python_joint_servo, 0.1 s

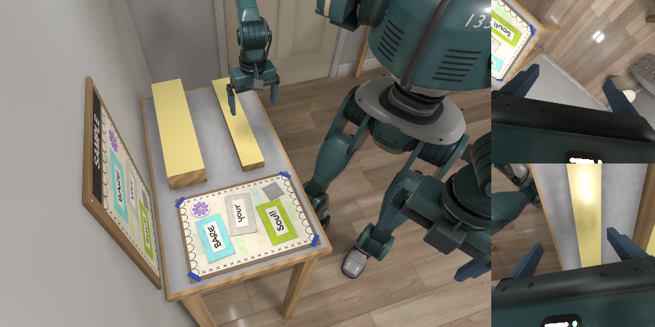R joints 35 94 -53 142 -102 76 -12, 257 -325 133, 0 1 -100, 89 -46 0, 110. L joints 104 45 -95 106 -79 92 -119, 440 180 268, 0 0 -100, 0 100 0, 110. Torso joints 429. Base. Camera 752 110 728, -44 -42 -80, -67 74 -2
right.servo_j([0.619, 1.635, -0.931, 2.479, -1.785, 1.333, -0.207])
right.gripper.move(0.110)
left.servo_j([1.814, 0.779, -1.649, 1.847, -1.378, 1.613, -2.075])
left.gripper.move(0.110)
torso.move(0.429)
base.move(0.000, 0.000, 0.000)

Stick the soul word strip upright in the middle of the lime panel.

right.servo_j([0.602, 1.838, -0.982, 2.496, -1.723, 1.176, -0.332])
left.servo_j([1.815, 0.778, -1.650, 1.846, -1.379, 1.613, -2.074])
